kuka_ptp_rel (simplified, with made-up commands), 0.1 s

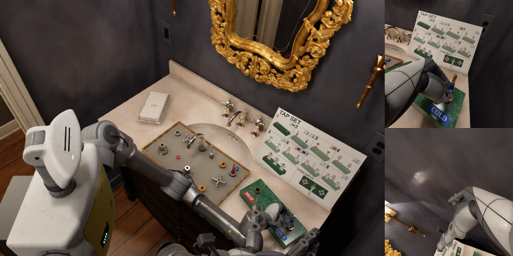R joints 60 33 -2 139 36 -101 122, 583 -147 688, 50 85 -13, 86 -51 -3, 104, tips 9 -10 133, 25 112 135, 7 113 135, -11 113 131. L joints 36 8 -39 69 -27 -78 142, 788 131 100, 71 -16 -68, -23 -97 0, 0, tips 17 -39 134, 17 -62 135, 7 -49 68, -11 -47 60. Torso joints 920. Base. Camera 402 -435 1288, -1 67 -74, 100 0 -1

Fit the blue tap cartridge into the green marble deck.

L: PTP_REL {A1 -0.05, A2 -0.07, A3 -0.07, A4 -0.38, A5 -0.11, A6 0.29, A7 0.26}
L: GRIP(0.1)
